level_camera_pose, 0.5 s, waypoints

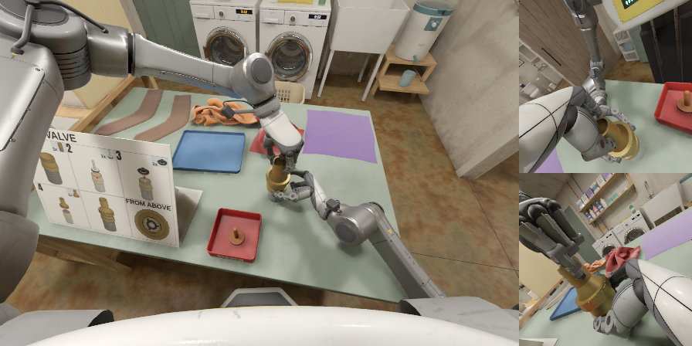R 58 515 338, -92 31 22, 23 0 97, 56, tips 13 18 134, 25 89 139, 8 92 135, -11 46 61. L 54 432 342, 0 100 -1, -73 1 68, 15, tips 15 -28 134, 16 -72 135, 7 -47 74, -11 -43 66. Camera 592, 0 80 59, 100 0 0
R514629335408531522523500597056t500500500i500500500m500500500r500500500 L514608336500600499427501568015t500500500i500500500m500500500r500500500

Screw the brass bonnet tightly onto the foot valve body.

R515629335407531522523500597041t499544485i499491500m499469491r500499500 L513608335500600500530500595000t505457480i509545476m500499494r500498495
